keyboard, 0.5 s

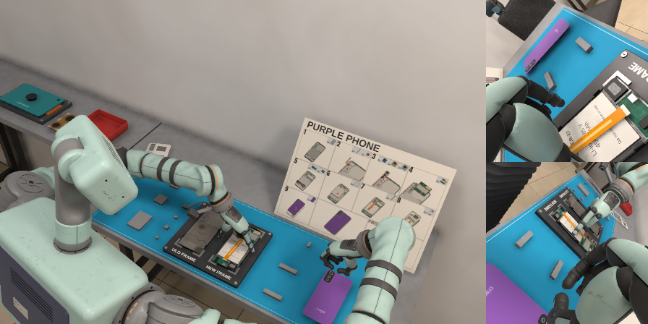R 261 934 693, 0 100 0, -85 0 53, 1, tips 15 29 91, 15 50 92, 6 36 62. L 27 1015 835, 0 100 0, -89 0 46, 60, tips 13 10 103, 13 -89 104, 5 -37 62. Base. Camera 1053, 3 66 75, 100 -4 0

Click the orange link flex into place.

L> a1 f1 s1 q27 x15 thumb 0 -10 2 index 0 7 2
